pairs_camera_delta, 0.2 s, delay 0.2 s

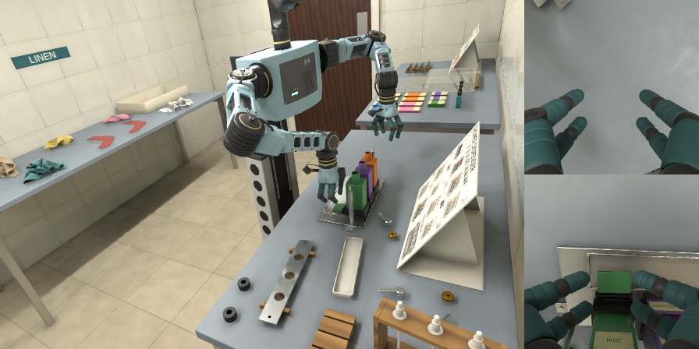R 244 87 1144, 21 88 43, 45 -48 76, 41, tips 19 -28 113, 19 28 113, -19 28 112, -19 -28 113. L 514 -167 1365, 17 87 46, -43 -35 83, 61, tips 19 39 131, 19 -39 131, -19 -38 131, -19 38 131. Base. Camera 686, -17 -87 -46

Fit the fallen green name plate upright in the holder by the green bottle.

R: position x=+2 y=-2 z=+2 rotation rx=+0.4 ry=+1.1 rz=+0.1 grip=-1 thumb thumb_x=+0 thumb_y=+0 thumb_z=+0 index index_x=+0 index_y=+0 index_z=+0 middle middle_x=+0 middle_y=+0 middle_z=+0 ring ring_x=+0 ring_y=+0 ring_z=+0 | L: position x=-1 y=+0 z=+0 grip=+1 thumb thumb_x=+0 thumb_y=+0 thumb_z=+0 index index_x=+0 index_y=+0 index_z=+0 middle middle_x=+0 middle_y=+0 middle_z=+0 ring ring_x=+0 ring_y=+0 ring_z=+0 | base forward=+0 left=+0 turn_left=+0.0
